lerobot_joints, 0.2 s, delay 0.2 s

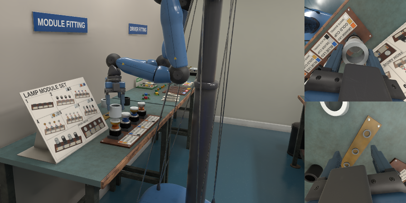R joints -12 9 85 -2 -93 63, 489 -139 903, 2 -3 -100, -79 -62 0, 74. L joints 4 -20 123 -13 -110 118, 276 276 960, -14 20 -97, 82 58 0, 58. Torso joints 830. Base. Camera -236 1381 1314, 28 -93 -25, -95 -30 4
{"right_j1.pos": -11.6, "right_j2.pos": 9.0, "right_j3.pos": 84.9, "right_j4.pos": -2.0, "right_j5.pos": -93.0, "right_j6.pos": 63.3, "right_grip.pos": 79, "left_j1.pos": 4.0, "left_j2.pos": -20.1, "left_j3.pos": 123.4, "left_j4.pos": -12.9, "left_j5.pos": -110.1, "left_j6.pos": 117.6, "left_grip.pos": 62, "t1.pos": 829.6, "forward.pos": 0.0, "left.pos": 0.0, "turn_left.pos": 0.0}

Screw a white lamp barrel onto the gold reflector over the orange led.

{"right_j1.pos": -2.4, "right_j2.pos": 21.1, "right_j3.pos": 65.7, "right_j4.pos": -0.4, "right_j5.pos": -86.4, "right_j6.pos": 74.9, "right_grip.pos": 79, "left_j1.pos": 4.6, "left_j2.pos": -20.2, "left_j3.pos": 123.2, "left_j4.pos": -13.4, "left_j5.pos": -110.4, "left_j6.pos": 118.3, "left_grip.pos": 50, "t1.pos": 829.6, "forward.pos": 0.0, "left.pos": 0.1, "turn_left.pos": 0.0}
